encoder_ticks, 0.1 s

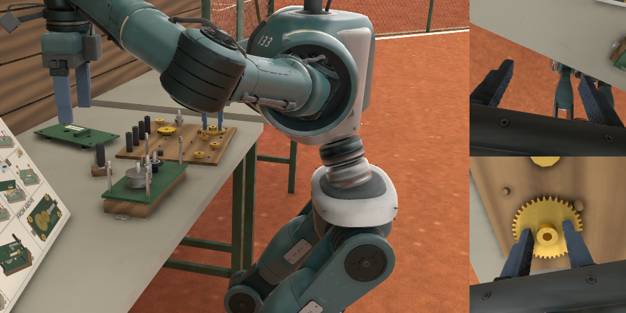R joints 88 103 -108 111 -97 72 -80, 280 -509 30, -1 0 -100, 100 -1 -1, 36. L joints 119 62 -93 100 -72 110 -139, 417 322 317, 0 0 -100, 0 -100 0, 80. Torso joints 345. Base. Camera 118 1154 559, 5 -93 -35, -100 -6 2
3049,3221,820,3316,941,2864,1140,36,3398,2752,996,3190,1231,3297,472,80,345,0,0,2048

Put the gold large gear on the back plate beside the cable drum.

3049,3221,820,3316,941,2864,1140,16,3398,2752,995,3190,1231,3297,472,80,345,0,0,2048
